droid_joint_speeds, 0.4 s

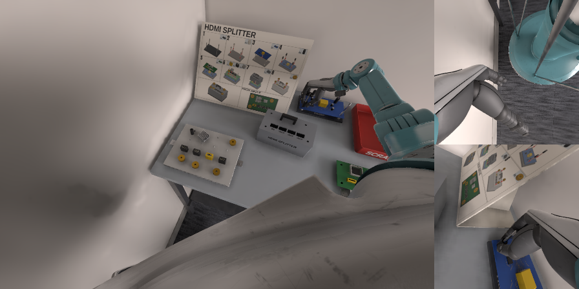R joints 21 54 6 50 80 -63 -46, 442 -609 899, 0 15 -99, 100 9 1, 1, tips 15 35 124, 16 58 125, 6 44 63. L joints -34 10 -6 80 9 -49 3, -22 257 596, -71 0 -70, -70 3 71, 96, tips 15 12 123, 21 -106 124, 4 -106 125. Torso joints 387. Base. Head -26 57. Camera 106 -30 1430, 49 -23 -84, -43 -90 0

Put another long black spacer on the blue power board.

[0.00, 0.00, 0.00, 0.00, 0.00, 0.00, 0.00, 0.98, -0.004, -0.028, 0.008, -0.004, 0.027, 0.009, 0.000, 0.000, 0.000, 0.00, 0.00, 0.00, 0.00, 0.00, 0.00, 0.00, 0.00, 0.000, 0.000, 0.000, 0.000, 0.000, 0.000, 0.000, 0.000, 0.000, 0.000, 0.000, 0.000, 0.000, 0.00, 0.00]
